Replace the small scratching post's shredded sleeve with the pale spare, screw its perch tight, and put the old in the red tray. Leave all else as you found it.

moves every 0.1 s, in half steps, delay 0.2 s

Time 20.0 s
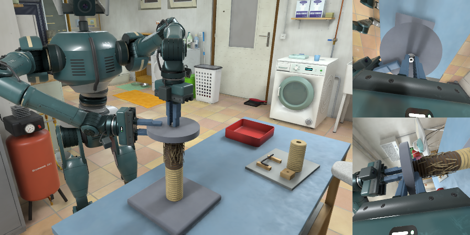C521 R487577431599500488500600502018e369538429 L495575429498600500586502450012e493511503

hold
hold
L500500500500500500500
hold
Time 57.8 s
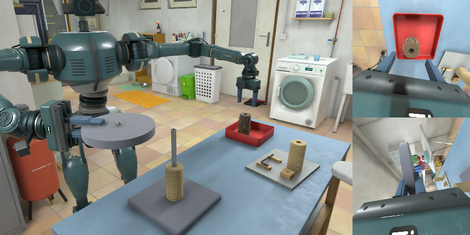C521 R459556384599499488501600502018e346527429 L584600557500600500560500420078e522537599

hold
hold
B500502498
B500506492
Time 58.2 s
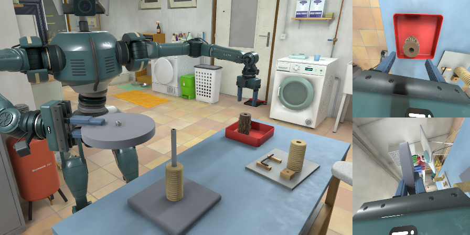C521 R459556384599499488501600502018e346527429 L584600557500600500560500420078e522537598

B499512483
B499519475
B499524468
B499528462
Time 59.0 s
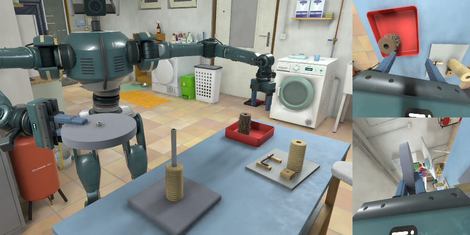C521 R448556385596499473501600502018e343527444 L597600537500600500547500412078e540537589

B499534453
B499532456
B499529461
B499525466
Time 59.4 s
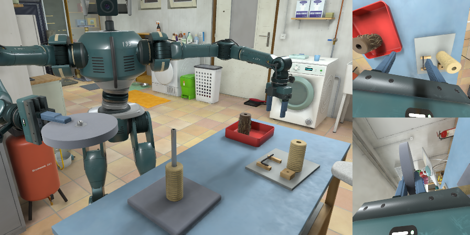C521 R438556387592499460501600502018e342527460 L607600516500600500534500406078e557537576

B499521472
B500515480
B500508489
hold
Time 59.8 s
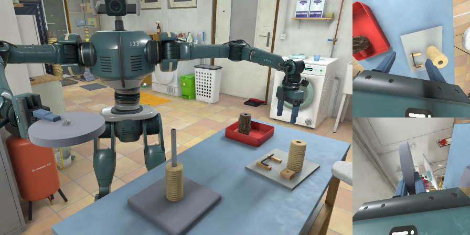C521 R431556389587499451502600502018e343527472 L612600502500600500525500403078e569537564

L497498501
hold
hold
hold
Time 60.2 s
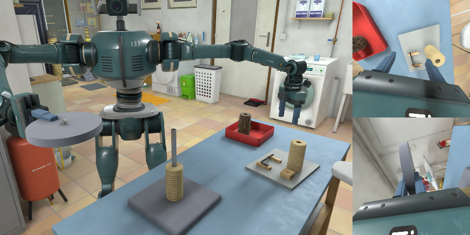C521 R430556389587499450502600502018e344527474 L612600500500600500524500403078e571537562

L499498493500512500507
L497498485500524500500
L494498474500542500500
L494498469500558500500
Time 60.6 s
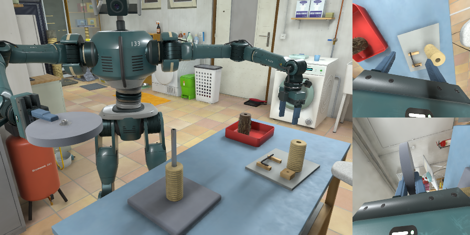C521 R430556389587499450502600502018e343527474 L612600498500600500515500401085e571537561

L492500464500574500500
L493502462500584500500
L493504462500590500500
L492506464500592500500
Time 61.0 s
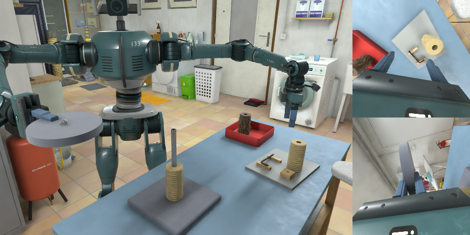C521 R430556389587499450502600502018e344527474 L611600491500600500465500406085e571536555

L492508464502592501500
L494508465502592501500
L494512465500592500500e493496462
L494514465499588502500e492498464
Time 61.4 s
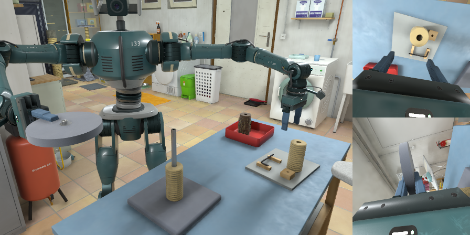C521 R430556389587499450502600502018e344527474 L609602483500600500414500449085e570536547

L493514467500578500500e492500464
L493514471500566500500e492500468
L496512477500548500500e494502474
L497508485500530500500
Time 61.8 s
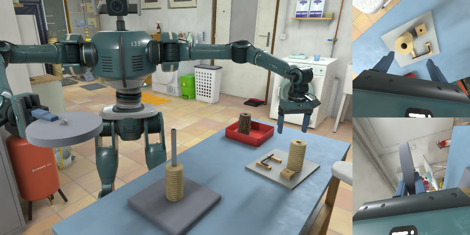C521 R430556389587499450502600502018e344527474 L608605476500600500400500504085e569535539

L499504490500516500500
hold
hold
hold
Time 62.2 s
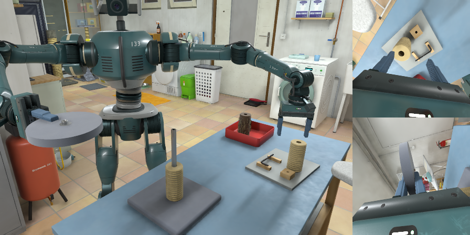C521 R430556389587499450502600502018e344527474 L607606474500600500402500519085e568536536

L515500501500502500500
L530498503498506499500
L535498503497506501500
L530498503499506502500
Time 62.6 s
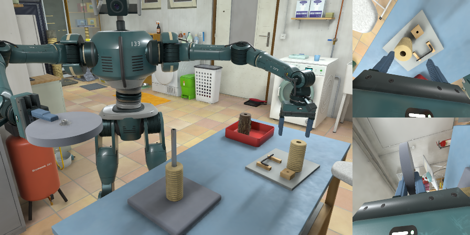C521 R430556389587499450502600502018e343527474 L610606474500600500402500521085e567537534

L520500502500504500500
hold
hold
hold
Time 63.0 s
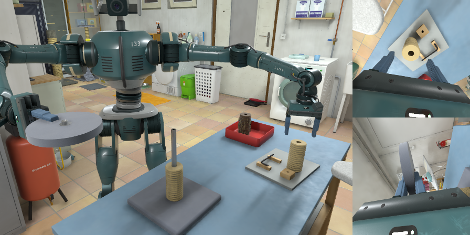C521 R430556389587499450502600502018e343527474 L615606474500600499403500524085e566538531

L500522500
L500546500500500500490
L500564500
L502566501
L500562500
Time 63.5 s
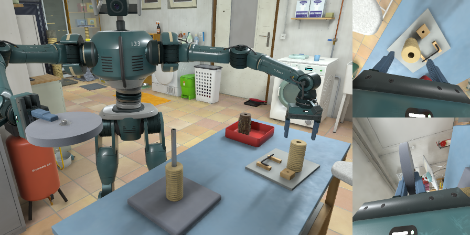C521 R430556389587499450502600502018e343527474 L615610474500600499403500524082e566540529

L502550501
L500530500
hold
hold
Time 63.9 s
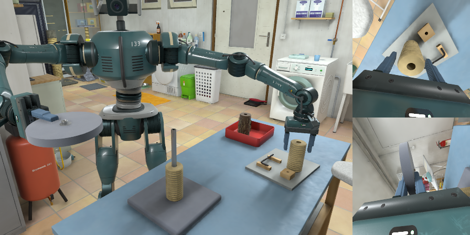C521 R430556389587499450502600502018e343527474 L615624475500600499403500524075e563548524

L501498503500500500460
L501500503500500500460
L500500500500500500460
L500500500500500500460
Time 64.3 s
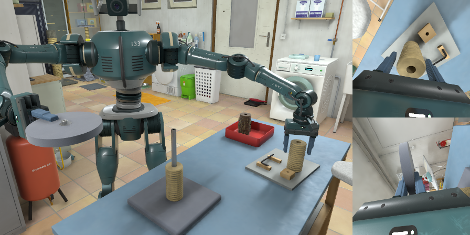C521 R430556389587499450502600502018e343527474 L615625474500600499403500524071e563548525

L500500500500500500490
L500500500500500500490
L500500500500500500490
hold
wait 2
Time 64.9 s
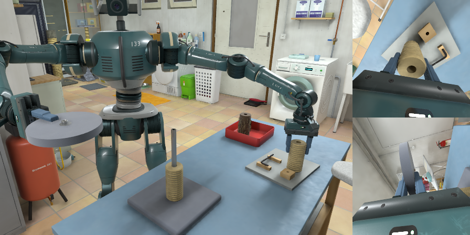C521 R430556389587499450502600502018e344527474 L615625475500600499403500524058e563548524

hold
L500478500
L498454499
L490420497
L475398491
L447398480
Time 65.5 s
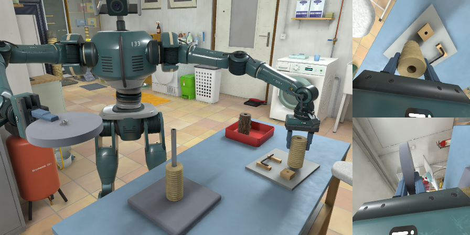C521 R430556389587499450502600502018e344527474 L614616474500600499403500524058e565542529

L419414469
L398430461
L390438456e500470509
L387442457
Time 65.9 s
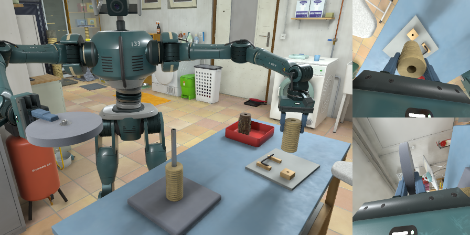C521 R430556389587499450502600502018e344527474 L602598470500600499403501524058e568535536

L385442456
L387444457
L385444456
L388444455
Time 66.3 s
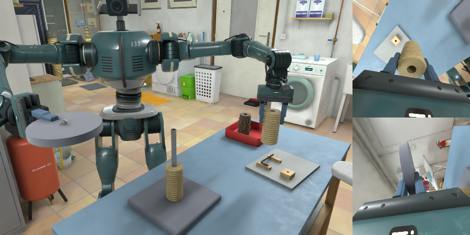C521 R430556389587499450502600502018e344527474 L578586460500600499403501524058e568529536

L387444457e476468453
L387442457e470464447
L389442458e464466444
L389444458e457466440
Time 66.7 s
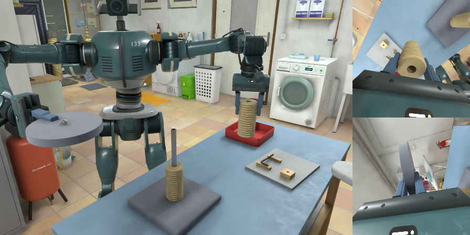C521 R430556389587499450502600502018e343527474 L554574451500600500403500524058e564524528

L387446457e451466439
L385452456499500502500e443466437
L385460456
L393474458
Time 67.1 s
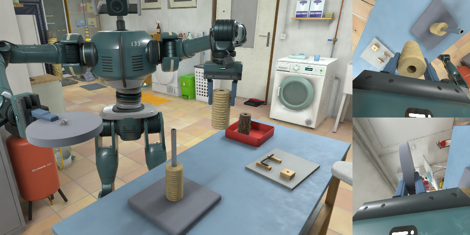C521 R430556389587499450502600502018e344527474 L526561441500600500403500524058e551514512

L402486462
L426498473
L451500482
L476500489
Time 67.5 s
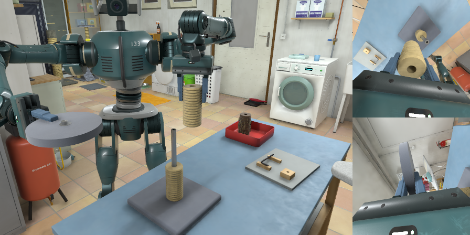C521 R430556389587499450502600502018e344527474 L507558434500600500403500524058e541512502

hold
L500498500
hold
hold
L481500497
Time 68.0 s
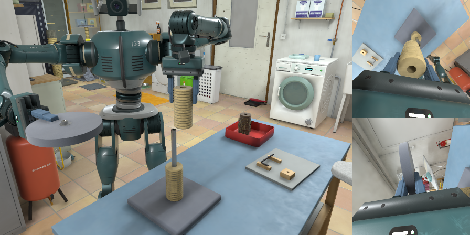C521 R430556389587499450502600502018e344527474 L503558432499600500403499524058e537512499

L465502490
L462506491
L474506493
L488502498
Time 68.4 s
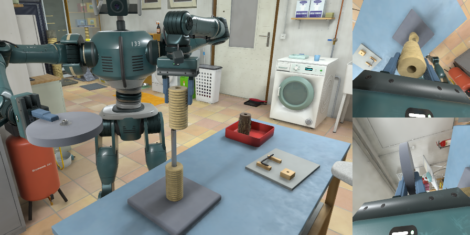C521 R430556389587499450502600502018e344527474 L498558430499600500403499524058e534512497

hold
hold
hold
L500500500
hold
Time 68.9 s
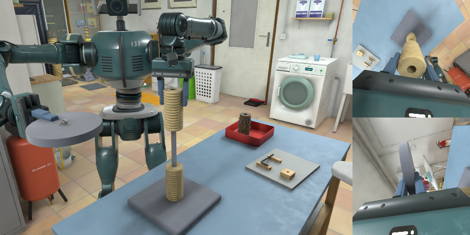C521 R430556389587499450502600502018e344527474 L495559430499600500403499524058e532512496

L498504499
L498506499
L500510500
L500510500
L500510500
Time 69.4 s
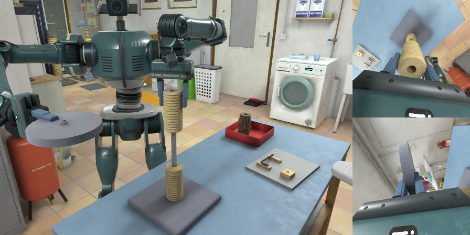C521 R430556389587499450502600502018e344527474 L495560430499600500403499524058e532513495

L500510500
L502510501
L501510503
L499510502
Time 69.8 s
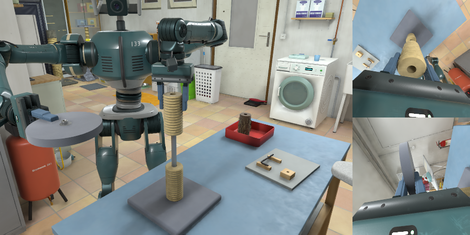C521 R430556389587499450502600502018e344527474 L495562430499600500403499524058e532513495

L500512500
L500512500
L500510500
L500508500
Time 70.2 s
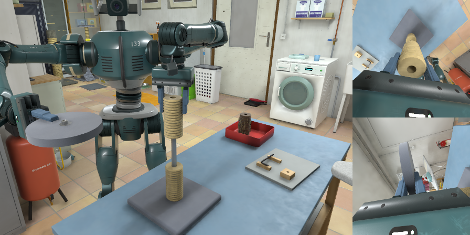C521 R430556389587499450502600502018e344527474 L495565430499600500403499524058e533515495

hold
hold
hold
L499520502
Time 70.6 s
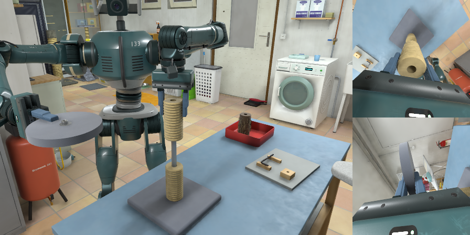C521 R430556389587499450502600502018e344527474 L495567430499600500403499524058e533515495

L500544500
L500568500
L500578500
L499580502e505530496
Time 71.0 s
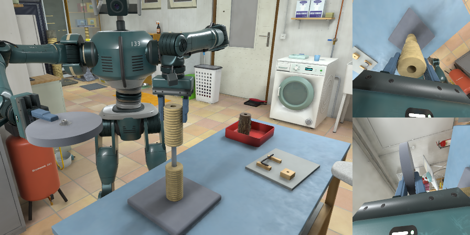C521 R430556389587499450502600502018e344527474 L495575429499600500403499524058e534519494

L500570500e502524496
L500548500
L500528500
hold
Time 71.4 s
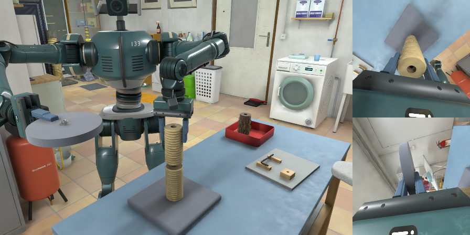C521 R430556389587499450502600502018e344527474 L495589430499600500403499524058e535524494

L499502502
hold
hold
L500498500500500500517
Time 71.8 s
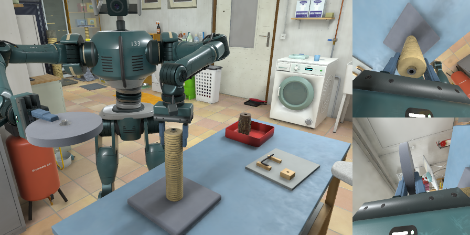C521 R430556389587499450502600502018e344527474 L495591430499600500403499524058e535526493

hold
hold
hold
L500496500500496500500
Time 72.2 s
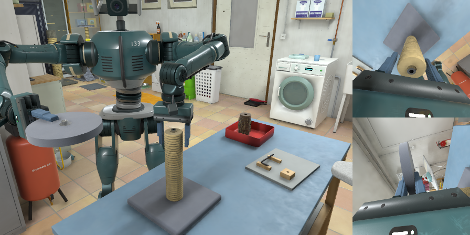C521 R430556389587499450502600502018e344527474 L495591429499600500403499524074e535525493

L500478500500470500500
R501500503 L500454500500440500500
R509506516 L500436500500420500500
R520516534500498500500 L500426500500408500461
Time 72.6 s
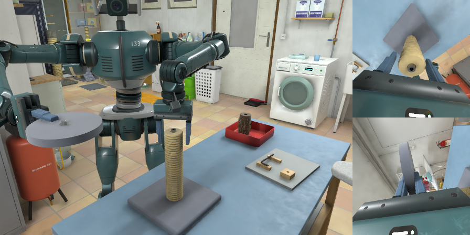C521 R430556389587499450502600502018e344527474 L495588429499600500400499509075e534524493

R537528557500496500500 L499422502500398500500
R547538573500494500500 L499424502500392500500
R553542586500492500500 L502432501500388500500e485456506
R553540586500492500500 L502444501500384500500e485458507
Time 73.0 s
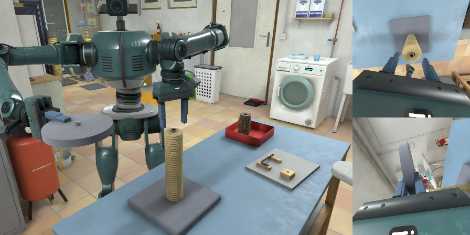C521 R436561398587500452501600502018e341530475 L495572430499600499418499443056e534517495

R557538588498492499500e493548505 L502466501502386501500
R558532591498492499500e495542504 L500488500502388501500
R558520593500492500500e504536500 L500500500500394500500
R560512594500492500500e509522496 L500502500500400500500
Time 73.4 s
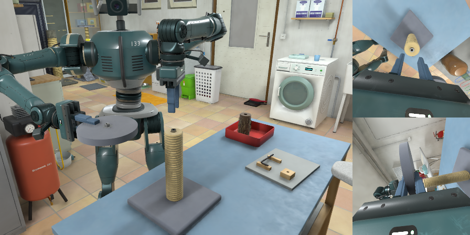C521 R447569417590500456501600502018e338540477 L495562430499600500487500401036e531509496

R558502593498492499500 L500500500500412500500
R555500587498494499500 L500500500500426500500
R543498567498496499500 L500500500500456500500
R530498546
